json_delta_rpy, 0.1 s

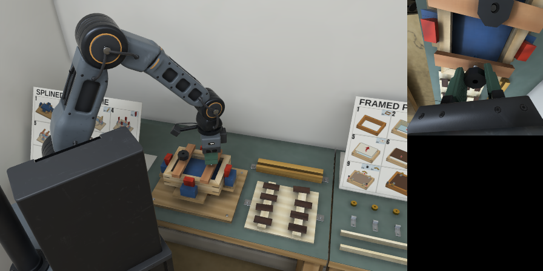R 10 -384 154, 0 0 -100, 89 -46 -1, 33. Base. Camera -705 49 882, 68 -40 -61, -53 -85 -4

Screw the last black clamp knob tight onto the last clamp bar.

{"arm": {"position": {"x": 0.0, "y": 0.1, "z": -4.3}, "rotation": {"roll": 0.0, "pitch": 0.0, "yaw": -0.7}, "grip": 0.00}}
